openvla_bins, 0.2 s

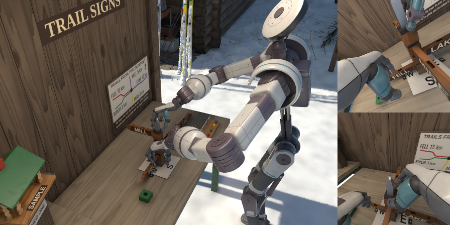R -60 90 1807, -20 97 9, -90 -22 37, 21, tips 23 28 153, 23 83 155, 9 56 78. L -49 269 1748, 2 83 56, 93 18 -31, 63, tips 22 -16 153, 30 -99 155, 6 -99 155. Base. Camera 1347, -3 -83 -56

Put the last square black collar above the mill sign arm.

128 128 128 128 128 128 13 128 129 128 128 128 128 128 128 128 128 128 128 128 128 128 134 128 128 128 128 128 128 128 128 128 128 128 128
